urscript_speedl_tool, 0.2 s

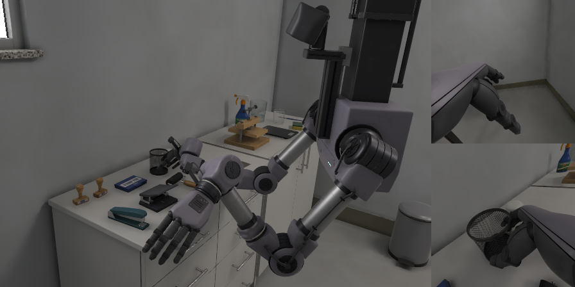R -205 611 1443, -71 70 8, 12 1 99, 71, tips 15 5 125, 25 92 125, 5 89 125, -14 85 122, -36 85 109. L -95 472 669, -50 85 -13, 25 28 93, 96, tips 15 12 123, 26 -105 124, 5 -106 125, -16 -106 122, -40 -102 103. Base. Camera 651, 2 33 94, 100 -5 0

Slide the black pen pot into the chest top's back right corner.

speedl(in_tool([-0.107, 0.070, -0.111, -0.11, 0.04, 0.09]), a=5) # right
rq_move(108) # right
set_thumb([0.000, 0.000, 0.000]) # right
set_index([0.000, 0.000, 0.000]) # right
set_middle([0.000, 0.000, 0.000]) # right
set_ring([0.000, 0.000, 0.000]) # right
set_little([0.000, 0.000, 0.000]) # right
speedl(in_tool([0.000, 0.000, 0.000, 0.00, 0.00, 0.00]), a=5) # left
rq_move(0) # left
set_thumb([0.000, 0.000, 0.000]) # left
set_index([0.000, 0.000, 0.000]) # left
set_middle([0.000, 0.000, 0.000]) # left
set_ring([0.000, 0.000, 0.000]) # left
set_little([0.000, 0.000, 0.000]) # left
set_base([0.000, 0.000, 0.00])
